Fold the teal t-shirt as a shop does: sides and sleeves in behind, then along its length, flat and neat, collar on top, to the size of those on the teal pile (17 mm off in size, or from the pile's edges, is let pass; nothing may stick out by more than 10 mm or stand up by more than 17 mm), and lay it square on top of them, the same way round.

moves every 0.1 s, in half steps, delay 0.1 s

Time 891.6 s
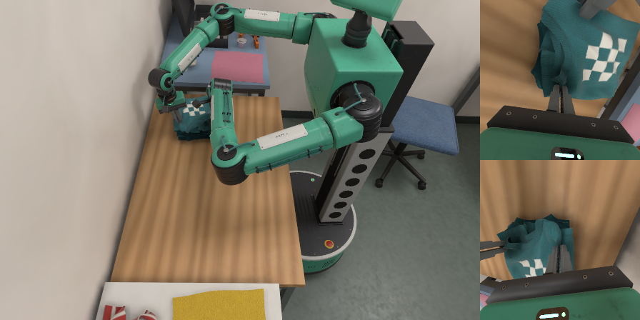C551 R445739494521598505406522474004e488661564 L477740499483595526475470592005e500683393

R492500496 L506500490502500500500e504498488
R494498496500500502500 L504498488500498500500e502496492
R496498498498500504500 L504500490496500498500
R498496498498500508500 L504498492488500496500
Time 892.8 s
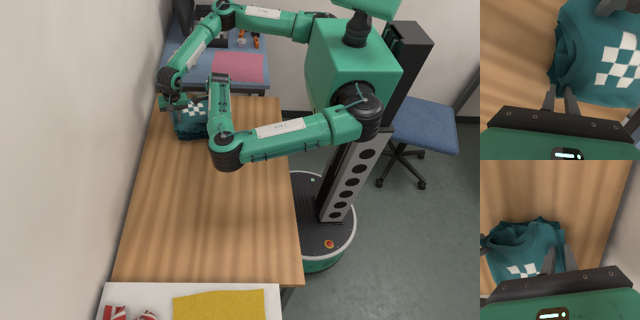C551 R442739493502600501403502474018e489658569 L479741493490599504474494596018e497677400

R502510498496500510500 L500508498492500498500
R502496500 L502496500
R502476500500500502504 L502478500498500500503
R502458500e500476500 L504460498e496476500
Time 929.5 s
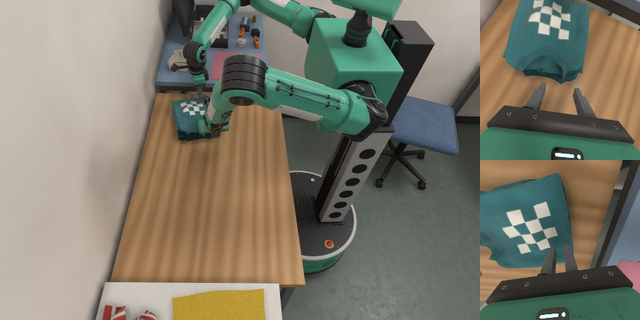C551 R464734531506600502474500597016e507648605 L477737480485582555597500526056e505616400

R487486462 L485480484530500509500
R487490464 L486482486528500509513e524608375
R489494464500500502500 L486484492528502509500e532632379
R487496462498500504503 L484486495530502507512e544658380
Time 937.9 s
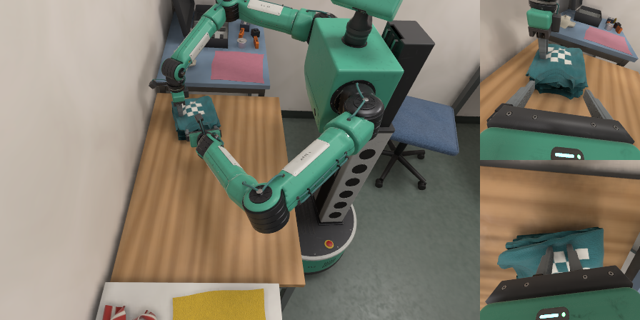C551 R444742510504600500474501597027e493655582 L467731474477547585597500526100e522673351

hold
R500504502
R500488502
R502470502
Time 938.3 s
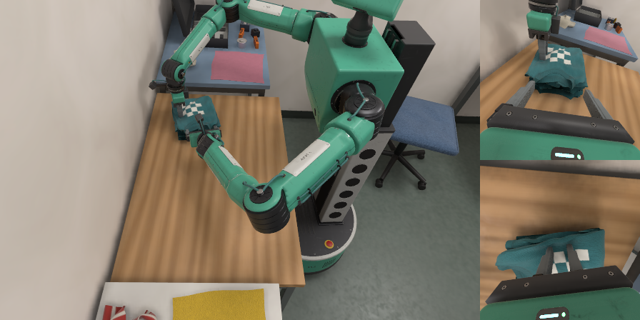C551 R444742510504600500474501597027e493656582 L467731474477547585597500526100e522674351

R500454500e500472496
R498450498500500500497e500470494
R502458494e498484492
R508470488500500500503e498490492
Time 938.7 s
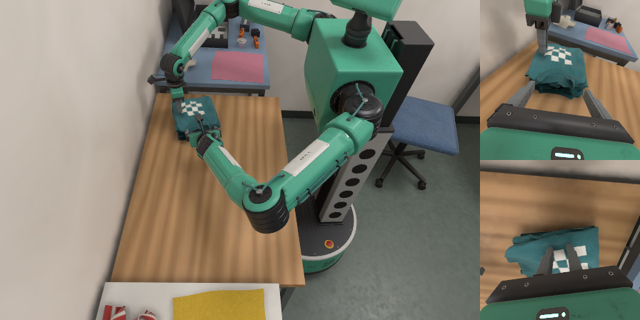C551 R443735510504600500474500597024e493651582 L467732474477547585597500526100e522674351

R513474482
R517470473500500500515
R525474467
R527478465500500500508
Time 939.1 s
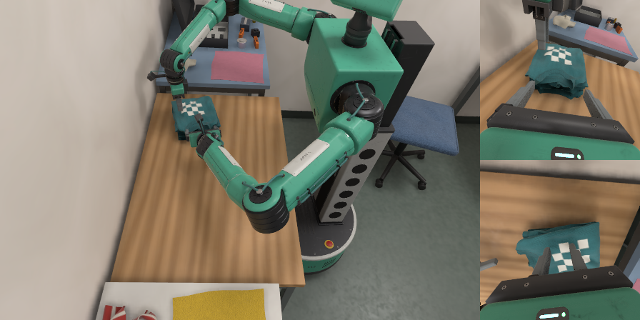C551 R446729506504600501474500597042e493648581 L467732474477547585597500526100e522674351

R525486469
R519492477
R512498490
R506498498
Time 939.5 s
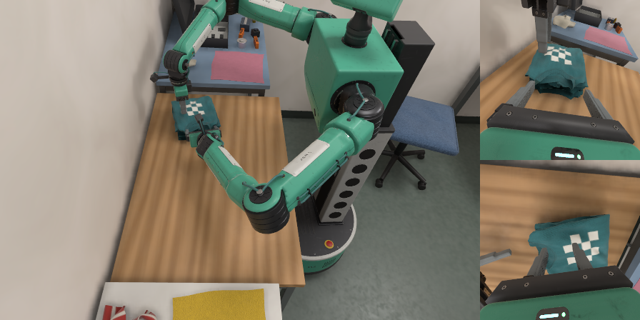C551 R450726500504600501474500597050e492646578 L467732474477547585597500526100e522674351

hold
hold
R524502505500500502493
R546508508500500502485
R558510512
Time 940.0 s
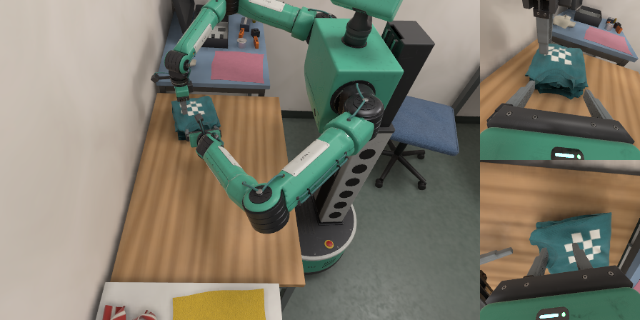C551 R452726499503600501474500597044e493646578 L467732474477547585597500526100e522674351

R556508512500500498493
R556508512
R556508510500500500500
R558508510
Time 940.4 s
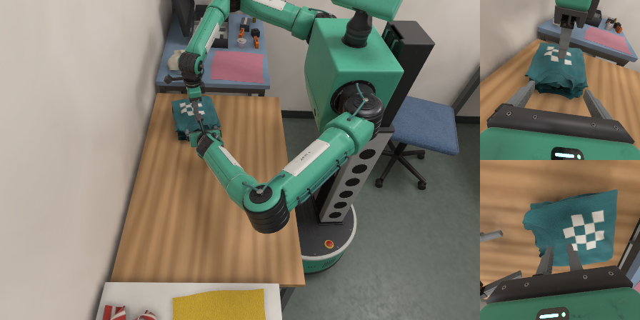C551 R462728502503600501474500597028e495645584 L467731474477547585597500526100e522674351

R556510510e509496518
R544514508
R530520505
R516532503
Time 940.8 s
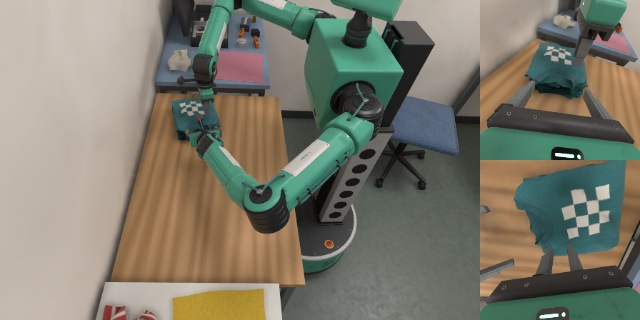C551 R473731504503600501474500597028e497645588 L467732474477547585597500526100e522674351

R508540502
R504536502
R504528502
R504522502
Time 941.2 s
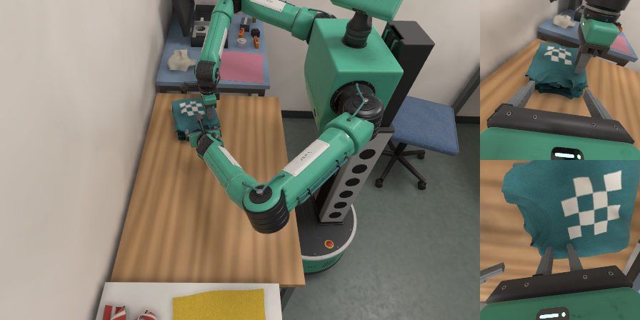C551 R476739504503600501474500597028e496649587 L467732474477547585597500526100e522674351

R506520502
R504514502
R502508500
R502504500
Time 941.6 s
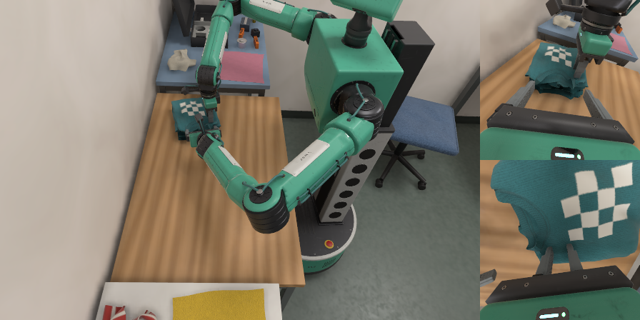C551 R477743504503600501474500597028e496651587 L467732474477547585597500526100e522674351

R502498500
R502482502
R502464500
R500452500
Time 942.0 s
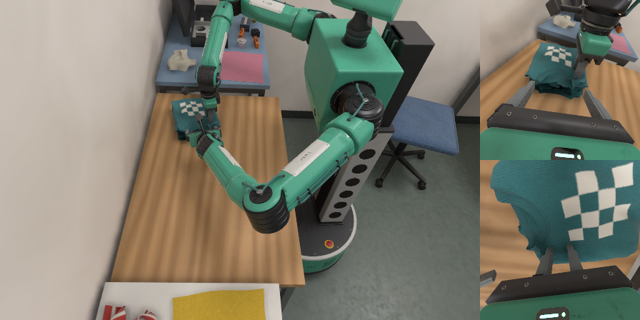C551 R477742504503600501474500597028e496651587 L467732474477547585597500526100e522674351

R496452500500500500497
R494464506e504480504
R490476512e504484504
R487480520
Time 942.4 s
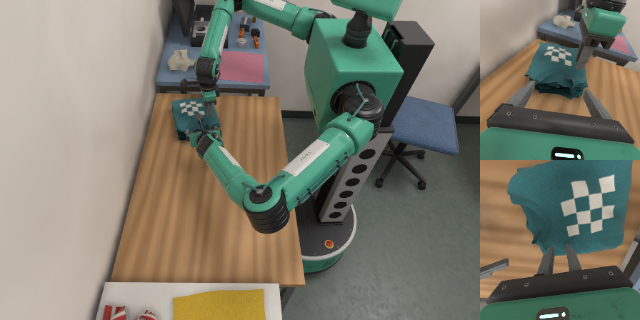C551 R476733505503600501474500597025e497646589 L467731474477547585597500526100e522674351

R481478525
R475478527
R469480529500500500503
R465484527
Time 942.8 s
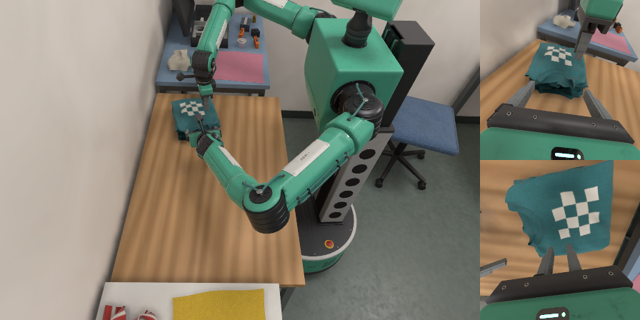C551 R472730508503600501474500597025e499644592 L467732474477547585597500526100e522674351

R463486525
R463490523
R465492521
R471494517
